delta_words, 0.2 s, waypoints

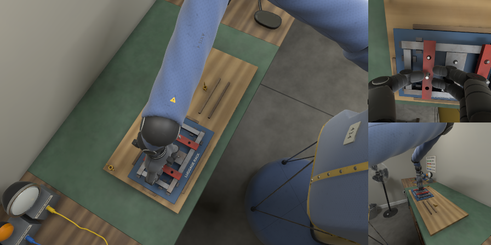R -120 947 217, -1 100 -4, 49 4 87, 16, tips 0 -23 160, 15 15 160, -15 15 161. Base. Camera 992, -5 93 37, 100 5 0

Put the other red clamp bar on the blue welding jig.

R near 1 close 15t500504498i500497499m500497499 B500500500
